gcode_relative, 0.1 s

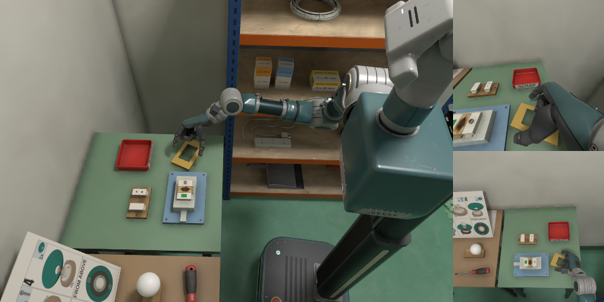R 532 -204 70, 16 61 -77, 96 -26 -1, 56, tips 15 -2 124, 15 94 126, 6 43 73, -10 40 65, -21 39 58. Camera 332 455 992, 6 -58 -81, -99 -13 2

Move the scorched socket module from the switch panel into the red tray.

G91 G1 X-0.3 Y2.4 Z1.5 A0.6 B0.1 C0.1 S54.8
M100 (thumb) -0.1 1.3 0.0
